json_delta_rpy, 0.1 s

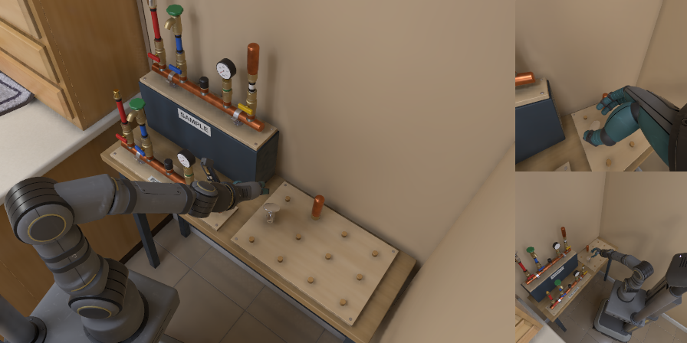R 440 -169 211, 60 27 -76, 40 -92 -1, 42, tips 13 12 104, 18 66 106, 3 66 105. Base. Camera -172 -410 1105, 58 21 -78, 38 -92 4

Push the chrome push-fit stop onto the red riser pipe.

{"arm": {"position": {"x": 0.2, "y": -13.9, "z": -15.5}, "rotation": {"roll": 0.2, "pitch": -0.4, "yaw": 2.2}}}
